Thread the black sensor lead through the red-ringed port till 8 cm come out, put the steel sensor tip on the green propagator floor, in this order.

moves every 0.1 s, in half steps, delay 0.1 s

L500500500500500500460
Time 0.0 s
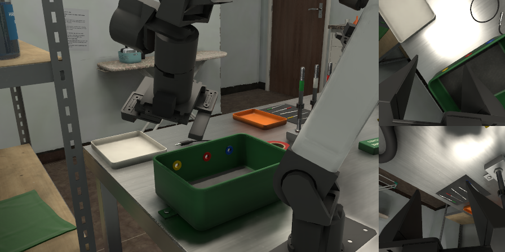C519 R614551496471589535485531406075 L493551402486589544595524482075

L505500503497514505460
L513502508491538509463
L524504513486564516500
L533506518481588523500
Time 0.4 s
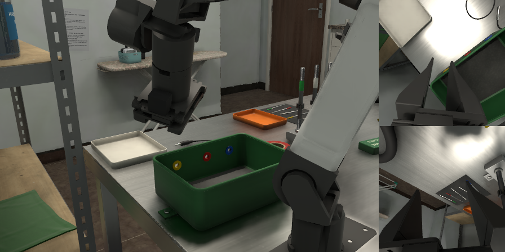C519 R614551496471589535485531406075 L495551404490590543588528461027

L537506519478602527500
L537506519476608528500
L537508519478608527500
L537508519481608525500
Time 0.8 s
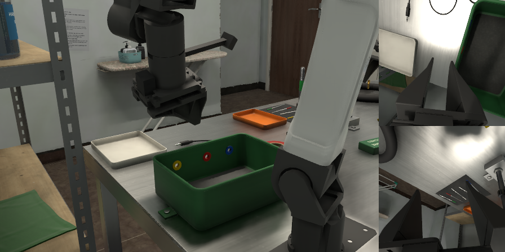C519 R614551496471589535485531406075 L502552408499594533538531413027

L537506519483610523500
L537506517483610521500
L537508517483610521500
L537514517483610521500
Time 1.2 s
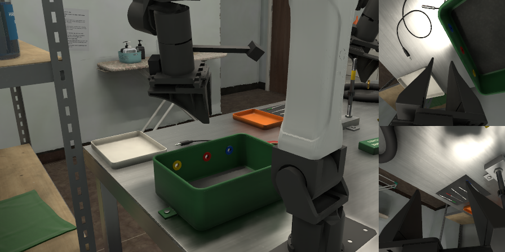C519 R614551496471589535485531406075 L509554411505598522465522409027

L542530522485608520500
L548552527486610516500
L553570533486610514500
L553576535488610514500
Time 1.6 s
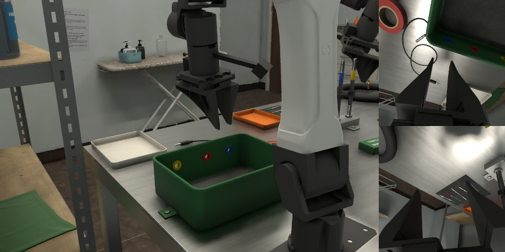C519 R614551496471589535485531406075 L518562416505599509412508453027

L547568532488598512500
L538552523489578510500
L524534515493550507500
L511518508
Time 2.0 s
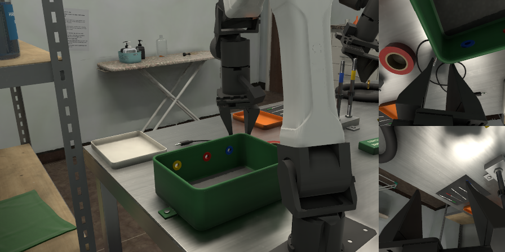C519 R614551496471589535485531406075 L526572421501600501400501504027

L503508504500508502500
hold
hold
L500506502
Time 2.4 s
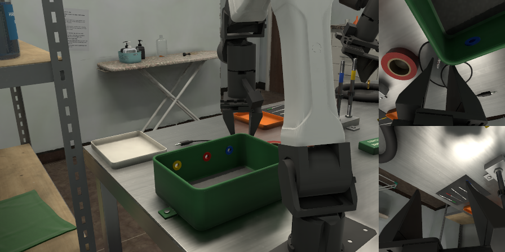C519 R614551496471589535485531406075 L526573422501600501400501507027

L503514508501502504500
L503522508501500504500
L501530508
L501530504
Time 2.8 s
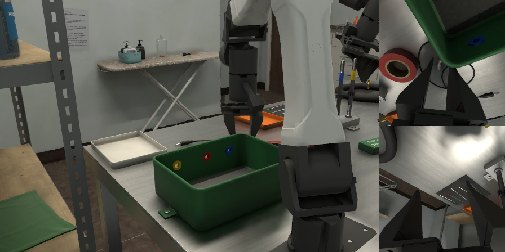C519 R614551496471589535485531406075 L527577423499600501400499507027

L500524502500500502500
L498516500
hold
hold
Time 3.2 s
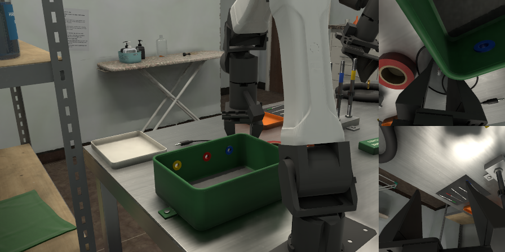C519 R614551496471589535485531406075 L527580423499600502400499507027

L500504500500500502473
hold
L498504500
hold
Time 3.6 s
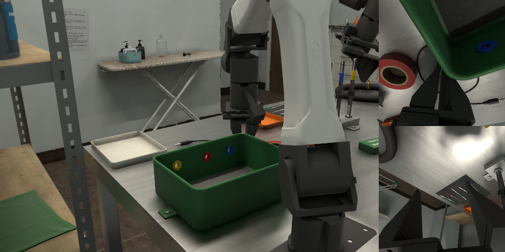C519 R614551496471589535485531406075 L527580423499600502400499507005

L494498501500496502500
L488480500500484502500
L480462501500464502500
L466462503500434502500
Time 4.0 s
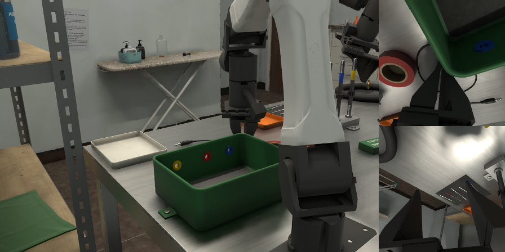C519 R614551496471589535485531406075 L526576423499600501400499497005

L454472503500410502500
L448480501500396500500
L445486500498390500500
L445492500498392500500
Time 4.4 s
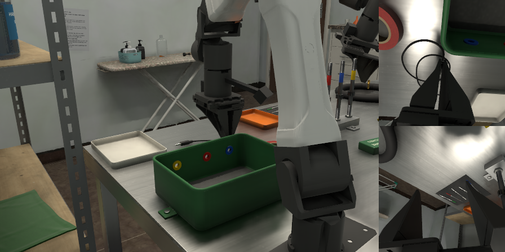C519 R614551496471589535485531406075 L517572423498600501421499438005

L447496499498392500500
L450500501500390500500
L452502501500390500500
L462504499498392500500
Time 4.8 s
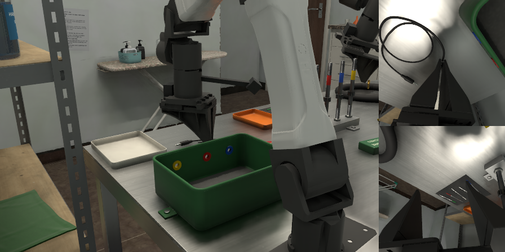C519 R614551496471589535485531406075 L507572424498600499481499402005

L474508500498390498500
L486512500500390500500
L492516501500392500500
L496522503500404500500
